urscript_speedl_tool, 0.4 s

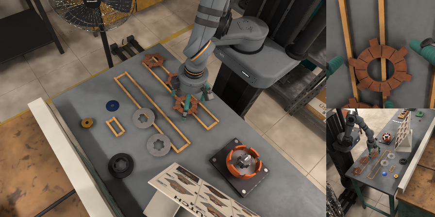R 117 737 472, 0 100 0, -20 0 -98, 124. Base. Camera 752, 3 85 52, 100 -3 0

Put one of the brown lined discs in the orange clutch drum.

speedl(in_tool([0.000, 0.001, 0.004, 0.00, 0.00, 0.00]), a=5)
rq_move(8)
set_base([0.000, 0.000, 0.000])
